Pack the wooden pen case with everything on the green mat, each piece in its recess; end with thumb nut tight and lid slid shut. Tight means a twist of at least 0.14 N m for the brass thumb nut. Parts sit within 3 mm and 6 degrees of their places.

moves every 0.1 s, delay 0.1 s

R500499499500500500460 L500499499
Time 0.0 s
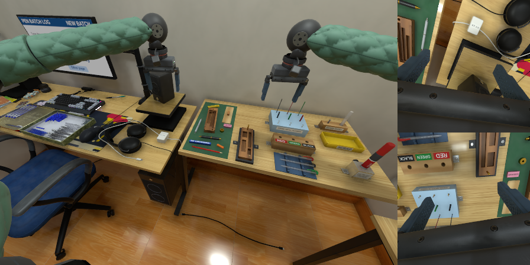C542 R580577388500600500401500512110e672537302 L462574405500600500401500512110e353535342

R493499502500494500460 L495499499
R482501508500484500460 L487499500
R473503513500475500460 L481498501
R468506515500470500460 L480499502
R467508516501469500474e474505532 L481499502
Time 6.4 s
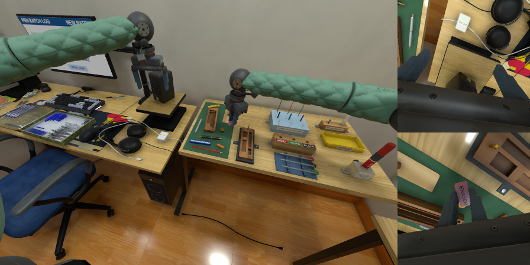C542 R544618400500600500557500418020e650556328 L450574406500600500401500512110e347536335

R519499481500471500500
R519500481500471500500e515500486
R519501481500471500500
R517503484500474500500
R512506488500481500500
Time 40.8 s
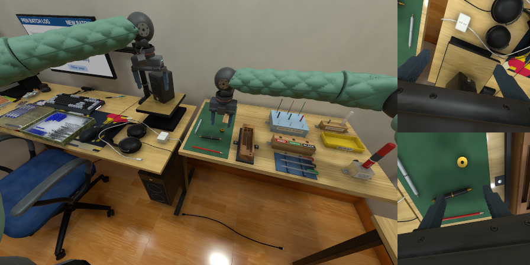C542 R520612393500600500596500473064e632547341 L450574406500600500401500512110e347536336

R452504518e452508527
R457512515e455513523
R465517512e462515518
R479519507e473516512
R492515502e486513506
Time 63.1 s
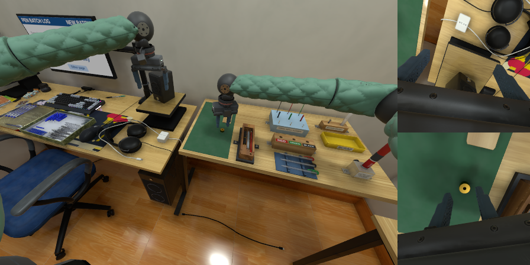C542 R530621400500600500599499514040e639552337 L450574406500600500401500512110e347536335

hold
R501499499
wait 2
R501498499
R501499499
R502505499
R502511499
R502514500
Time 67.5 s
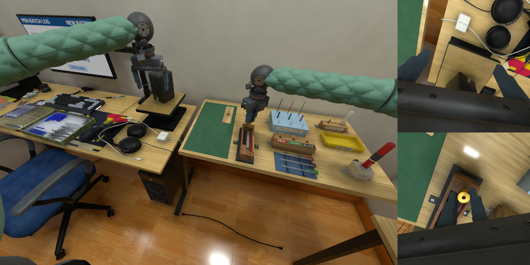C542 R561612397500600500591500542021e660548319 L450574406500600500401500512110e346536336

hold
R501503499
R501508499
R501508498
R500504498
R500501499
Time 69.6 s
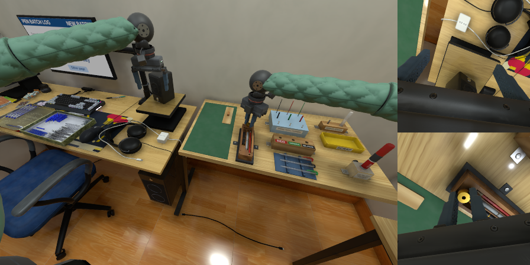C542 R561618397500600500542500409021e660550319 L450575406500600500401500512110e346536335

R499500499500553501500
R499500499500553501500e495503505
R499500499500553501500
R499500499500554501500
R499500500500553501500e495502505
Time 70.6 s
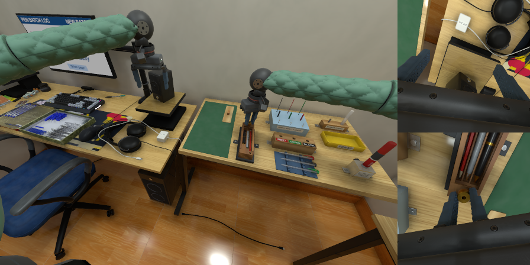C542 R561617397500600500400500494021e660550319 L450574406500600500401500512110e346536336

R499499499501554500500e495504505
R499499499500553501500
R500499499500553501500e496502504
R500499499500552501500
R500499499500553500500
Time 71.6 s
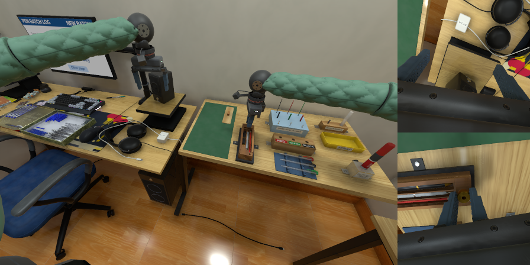C542 R561616397500600500527500596021e660549319 L450574406500600500401500512110e346535336

hold
hold
R500499499500499500510
R500499499500499500509
hold
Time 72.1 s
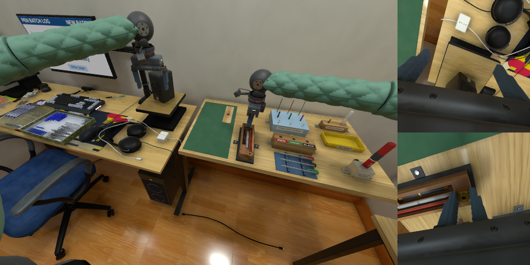C542 R561616397500600500531500595024e660549319 L450573406500600500401500512110e346535336

hold
R501498499500497500500
R501498499500478500500
R501499499500458500500e497502504
R500499499500449500500 Le503502504
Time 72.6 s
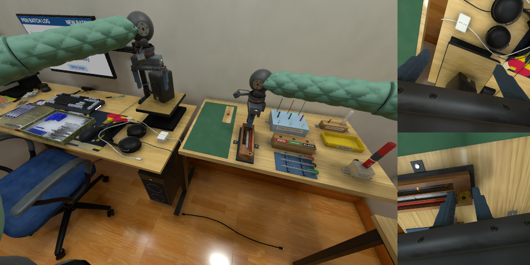C542 R561617397500600500500500600030e660550319 L450575406500600500401500512110e346536335

R500499499500448500500e495502505
R501501499500446500500
R501496500501447500500e496500504
R501498498500447500500e496500504
R500499498500447500500
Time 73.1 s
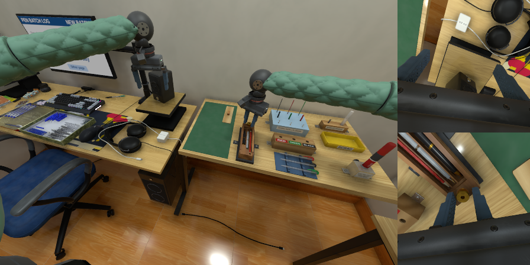C542 R561616397500600500417500556030e660548319 L450573406500600500401500512110e346535335

R500499499500447500500
R500497500500448500500e496502505
R501499499500447500500
R501499499500447500500e496501504 Le504499504
R501501498500447500500
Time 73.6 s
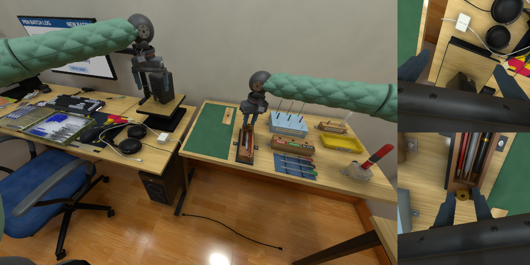C542 R561618397500600500407500462030e660551319 L450575406500600500401500512110e346536335

R500498499500447500500
R500498499500447500500e495501505
R501499499500446500500
R501498499501448500500
R501498499501447500500e496501504
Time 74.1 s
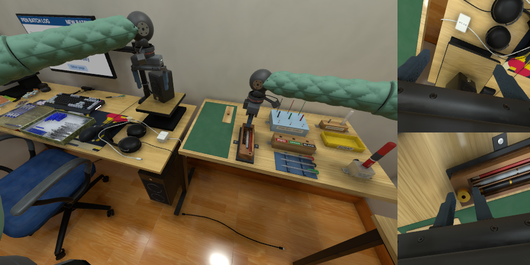C542 R561616397500600500481500402030e660550319 L450573406500600500401500512110e346535335

R501499499500448499500
R500498499500447499500
R500498499500448500500e497503504
R500499499500447500500 Le504503505
R501499499500447500500e496500504
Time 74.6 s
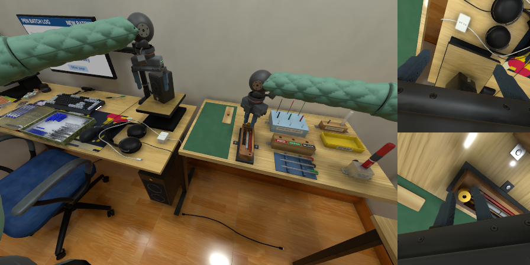C542 R561617397500600500570500429030e660551319 L450575406500600500401500512110e346536335

R501501498500447500500
R500496500500448500500
R500498499500447500500e498503503
R501499499500447500500 Le503501504
R501499498500451500500e496501504
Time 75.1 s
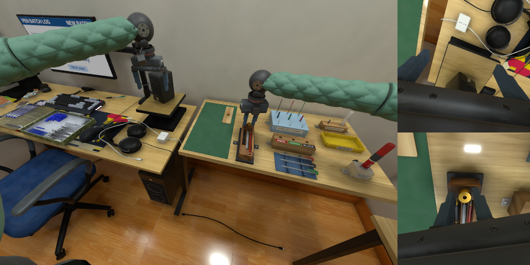C542 R561617397500600500598500519030e660551319 L450575406500600500401500512110e346536335

R501501498500469500500
hold
R500498499
R500498499500500500500
hold
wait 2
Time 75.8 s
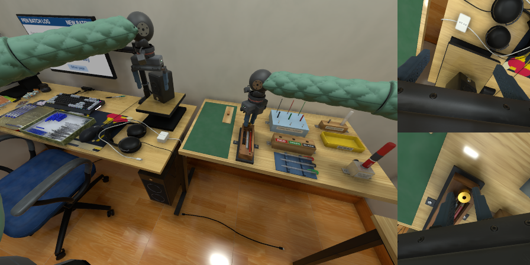C542 R561616397500600500589500545030e660549319 L450574406500600500401500512110e346536336

hold
R501499499
R501499498
hold
R501499499
hold
hold
R501498499500500500470
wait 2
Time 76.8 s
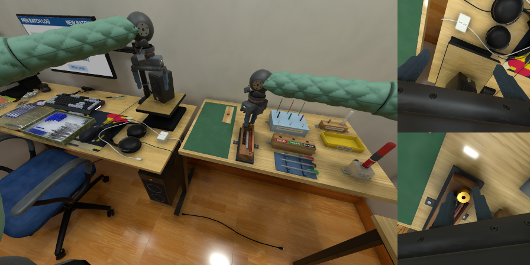C542 R561616397500600500589500545022e660549319 L450574406500600500401500512110e346536336

R500499499
hold
hold
R500499499500512500500
R500499499501533500500
R501499498501547501500e497503503
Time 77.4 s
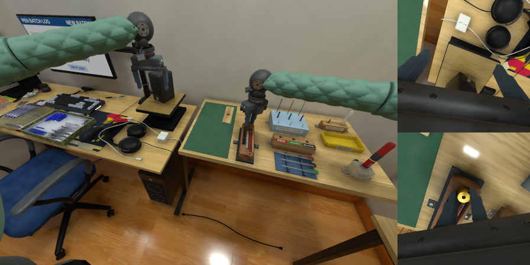C542 R561616397501600500597499524021e660550319 L450574406500600500401500512110e346536336

R501499498500551501500
R500499499500553500500e495502505
R500499499500552500500 Le505502505
R500499499500553501500
R500499499500553501500
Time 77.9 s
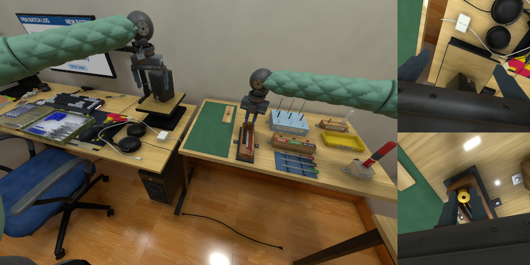C542 R561617397500600500575500434021e660549319 L450574406500600500401500512110e346536335

R500500498500553500500
R500499499500553500500e496503504
R500499499501552501500 Le505502505
R500499499501553500500
R500499499500552500500
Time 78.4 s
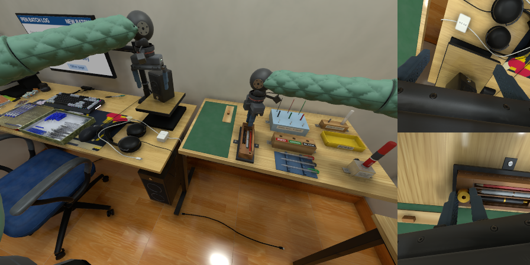C542 R561617397501600500486500401021e660548319 L450574406500600500401500512110e346536336

R500500499500552501500
R500499499500553501500
R500499499500552501500e496503504
R500499499500553500500
R500499499500553500500
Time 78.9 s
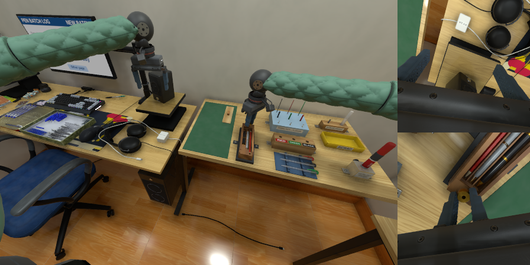C542 R561616397500600500410500457021e660548319 L450573406500600500401500512110e346535336

R500499499501553501500e496503504
R500499499501552501500
R500499499500553500500
R500499499500553500500e498503503
R500499499501553501500
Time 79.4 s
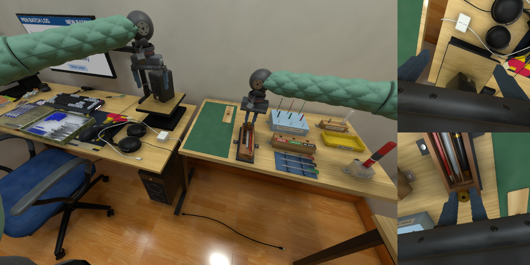C542 R561617397501600500414501551021e660550319 L450574406500600500401500512110e346536336

R501499499501553501500e497502503
R501500499500554501500
R500499499500553500500e495502505
R500499499500554500500
R501499499500552500500
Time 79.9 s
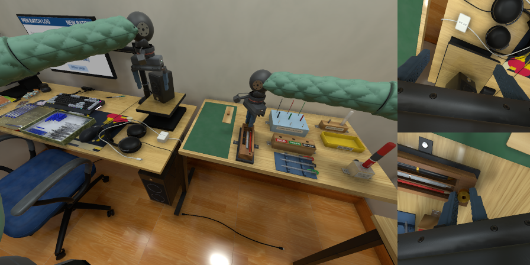C542 R561616397500600500495500600021e660549319 L450573406500600500401500512110e346535336

R501499499501540500500e497502504
R501499499501521500500 Le505499505
Re496502504
hold
R500499499500500500500
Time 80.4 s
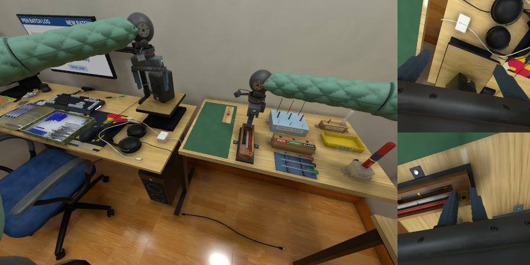C542 R561616397500600500531500595021e660549319 L450573406500600500401500512110e346535336

hold
R500499499500500500510
R500499499500500500509
hold
hold
R501498499500488500500
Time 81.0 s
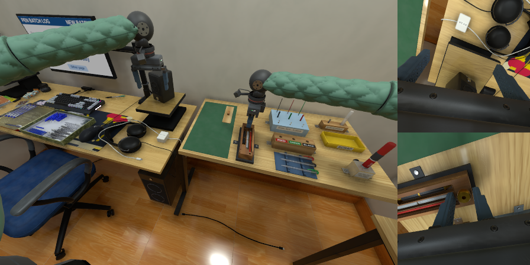C542 R561616397500600500531500595030e660549319 L450573406500600500401500512110e346535336

R501498499500467500500
R501498499500452500500e496502504
R501499499500449500500
R500498499500447500500e497502504
R500498499500446500500
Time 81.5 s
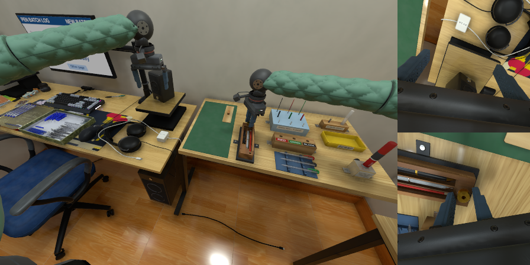C542 R561615397500600500463500593030e660549319 L450573406500600500401500512110e346534335

R501499499500447500500e496501504 Le504499504
R501502498500447500500
R501498499500447500500
R501497499500447500500e495501505
R501499499500447500500 Le505506506
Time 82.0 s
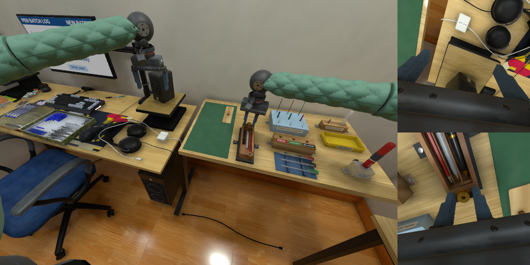C542 R561617397500600500402500520030e660550318 L450574406500600500401500512110e346535335

R500499499500448500500
R500499499500447499500e495502505
R500498499500448499500 Le504500504
R500498499500446500500
R500498499500446500500
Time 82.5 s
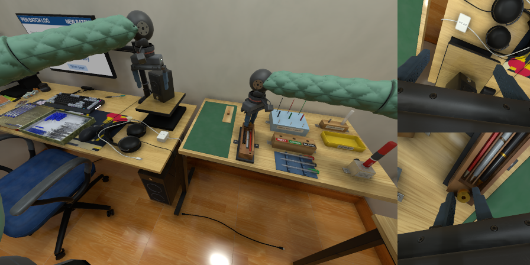C542 R561616397500600500429500430030e660548319 L450574406500600500401500512110e346535335

R501501498500448500500
R501498499500448500500
R501498499500446500500e496502504
R501499499500446500500
R500499499500447500500e497501504
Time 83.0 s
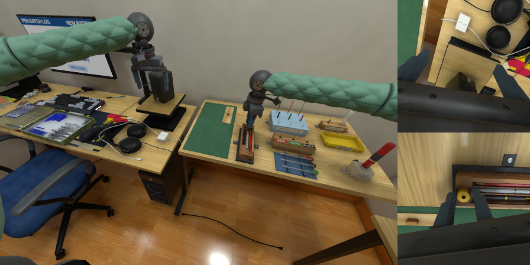C542 R561616397500600500519500402030e660549319 L450573406500600500401500512110e346535335

R500498499500447500500 Le504502505
R501499499501448500500e496501504
R501501499500448500500
R500496500500447500500
R500499498500448500500e496502504
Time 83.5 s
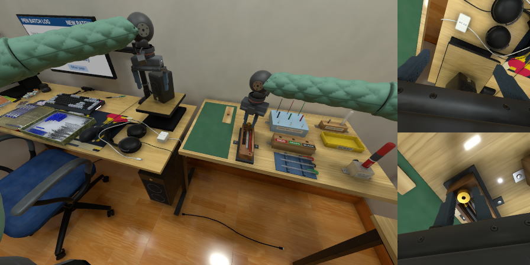C542 R561617397500600500592500461030e660550319 L450574406500600500401500512110e346536336

R501499498500447500500 Le504501504
R501498499500446500500
R500497499501459500500
R501500499500481500500
R501498500500495500500
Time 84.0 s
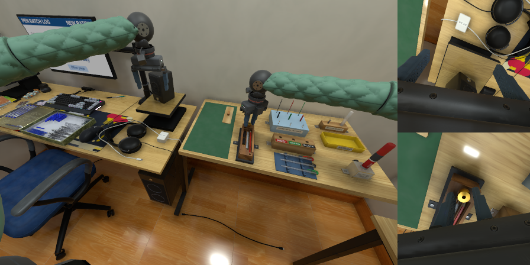C542 R561617397500600500590500544030e660549319 L450574406500600500401500512110e346536336

hold
hold
R500499498500500500470
hold
hold
hold
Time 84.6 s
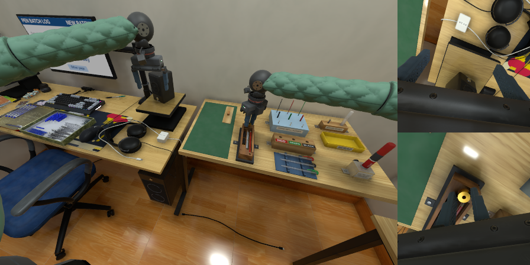C542 R561617397500600500589500545021e660549319 L450574406500600500401500512110e346536335

R501498499500512500500
R501498499500533500500
R500498499501547501500e496503504
R500499499501552500500
R500498499500552500500e495502505
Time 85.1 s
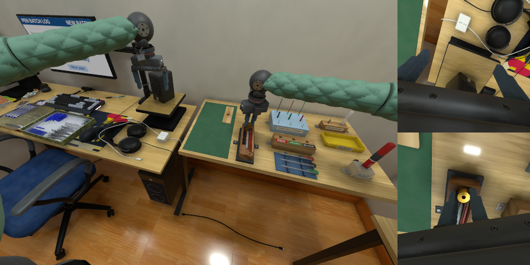C542 R561617397500600500600500496021e660550319 L450574406500600500401500512110e346536335

R500498499500553501500
R500498499500553501500
R500499499500552500500e498501503
R500499499500553500500
R500498499500554500500
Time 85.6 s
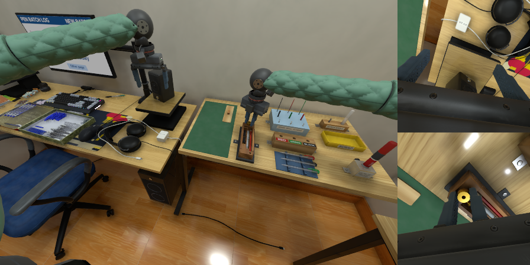C542 R561617397500600500552500415021e660549319 L450574406500600500401500512110e346535335

R500499499500552500500e498504503
R501499499501553500500 Le506503506
R501499499501552500500e496501504
R500499499500553501500
R500498499500553501500e496499504
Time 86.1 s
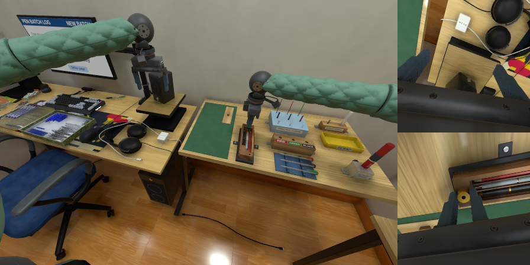C542 R561617397500600500458500409021e660550319 L450574406500600500401500512110e346536336

R500499498500553501500
R500498499500552500500
R500498499500552500500e495503505
R500498499500552501500 Le505501505
R501498499500553501500
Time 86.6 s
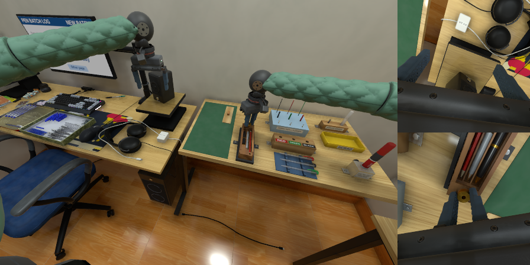C542 R561616397500600500401500484021e660548319 L450573406500600500401500512110e346535336

R500498499500554500500
R500500498500552500500
R500498499501552500500e496504504
R500498499501554500500
R500498499501552501500e496503504
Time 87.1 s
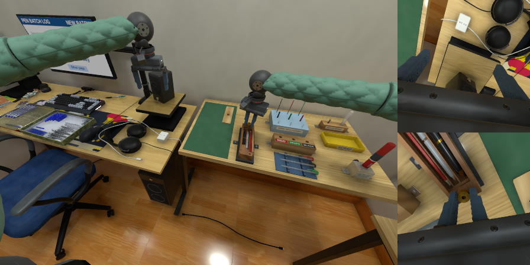C542 R561616397500600500432500573021e660549319 L450573406500600500401500512110e346536336

R500498499500553501500
R500498499501553501500e496501504
R500498499500553500500
R500498499500541500500
R500498499501520500500
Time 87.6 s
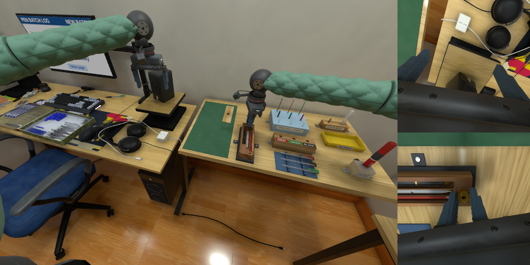C542 R561616397500600500522500597021e660549319 L450573406500600500401500512110e346535335

hold
hold
R501498499500500501510
R501499499500500500509
hold
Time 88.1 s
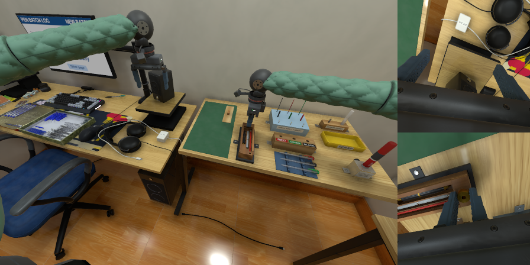C542 R561616397500600500532500595026e660549319 L450573406500600500401500512110e346535335

R500498499
R500498499500496501500
R500499499500478501500
R501499499500459500500e496502504
R501499499500449499500
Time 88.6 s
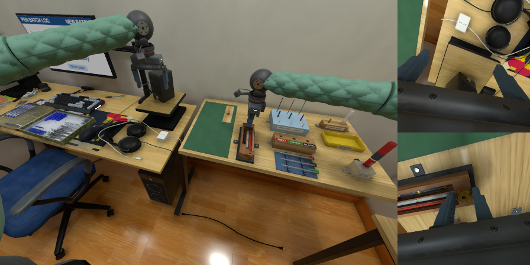C542 R561616397500600500511500599030e660549319 L450573406500600500401500512110e346536336

R501498499500447500500
R500498499500447500500e498504503
R501499499500448500500
R500499499500447500500e496501504 Le505500505
R501501498500447500500
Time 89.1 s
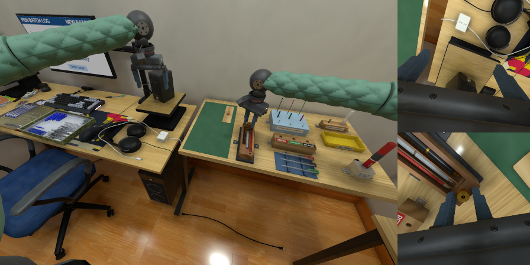C542 R561616397500600500423500564030e660550319 L450573406500600500401500512110e346536336

R501498499500447500500e496501504
R501498499500447500500
R500498499500447500500
R500499499500448500500e495503505
R501499499500448500500
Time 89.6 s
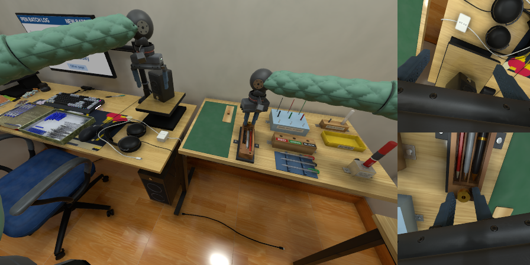C542 R561615397500600500404500472030e660549319 L450572406500600500401500512110e346535336

R501498499500446500500e497502504
R500498499500447500500
R500499499501447500500
R501501498500448500500e496503504
R501498499500447500500
